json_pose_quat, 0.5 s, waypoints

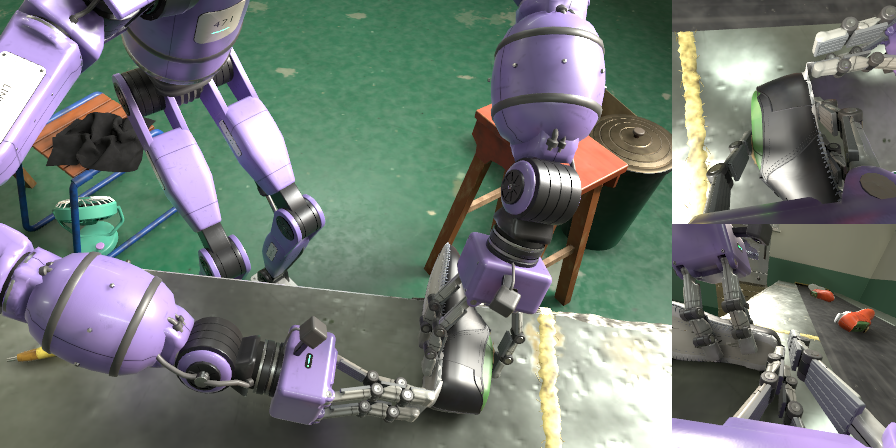R 733 -138 57, 68 70 -23, 71 -70 -2, 1. L 724 -35 34, 12 -42 -90, -69 -69 23, 84. Camera 919 -399 730, -52 40 -75, 61 79 0
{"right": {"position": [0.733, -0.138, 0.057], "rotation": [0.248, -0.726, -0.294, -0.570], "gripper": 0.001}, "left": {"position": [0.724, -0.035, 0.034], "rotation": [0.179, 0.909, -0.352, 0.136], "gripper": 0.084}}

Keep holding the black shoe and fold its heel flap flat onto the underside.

{"right": {"position": [0.721, -0.120, 0.057], "rotation": [0.261, -0.726, -0.291, -0.566], "gripper": 0.000}, "left": {"position": [0.729, -0.050, 0.036], "rotation": [0.182, 0.902, -0.364, 0.141], "gripper": 0.044}}
